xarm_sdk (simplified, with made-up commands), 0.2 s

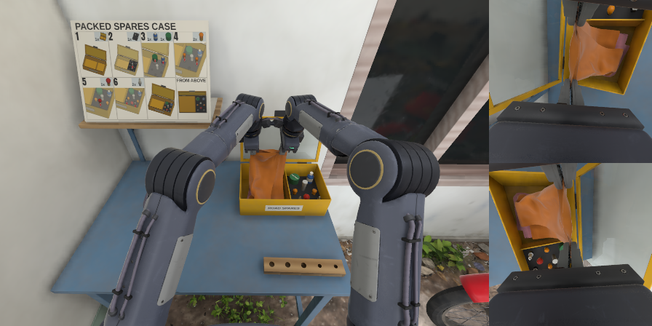R 665 -140 221, 34 8 -94, 94 0 34, 3. L 664 -31 221, 33 -8 -94, -94 0 -33, 2. Base. Head 0 41. Camera 58 -1 697, 75 0 -66, 0 -100 0
right.set_servo_cartesian([665.0, -140.4, 221.2, 160.2, -4.2, 91.3])
right.set_gripper_position(23)
left.set_servo_cartesian([664.4, -31.0, 221.4, -160.4, -4.5, -91.7])
left.set_gripper_position(19)
base.move(0.0, 0.0, 0.0)
head.move(0.1, 41.4)

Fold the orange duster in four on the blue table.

right.set_servo_cartesian([673.1, -139.9, 221.2, 159.8, -4.2, 91.4])
right.set_gripper_position(0)
left.set_servo_cartesian([672.6, -30.6, 221.5, -159.5, -4.4, -91.7])
left.set_gripper_position(32)
base.move(0.0, -0.2, 0.0)
